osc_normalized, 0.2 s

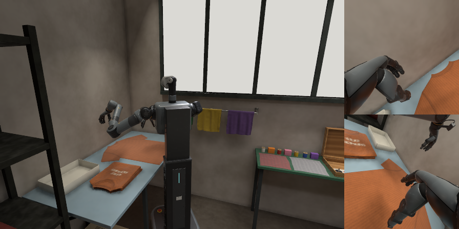R 435 173 1060, 0 0 -100, 0 100 0, 96, tips 17 -13 122, 29 106 123, 6 107 125, -18 107 121. L 454 582 1127, 1 0 -100, -58 -82 -1, 50, tips 17 -14 123, 27 -80 125, 6 -80 124, -16 -80 121. Base. Camera -1452 335 1680, 94 -21 -26, -22 -98 -1

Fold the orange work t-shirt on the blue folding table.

[0.000, 0.000, 0.000, 0.000, 0.000, 0.000, -1.00, 0.000, 0.000, 0.000, 0.000, 0.000, 0.000, 0.000, 0.000, 0.000, 0.000, 0.000, 0.000, 0.000, 0.000, 0.000, 0.000, 0.000, 0.000, -0.04, 0.000, 0.000, 0.000, 0.000, 0.000, 0.000, 0.000, 0.000, 0.000, 0.000, 0.000, 0.000, 0.000, 0.000, -0.037]
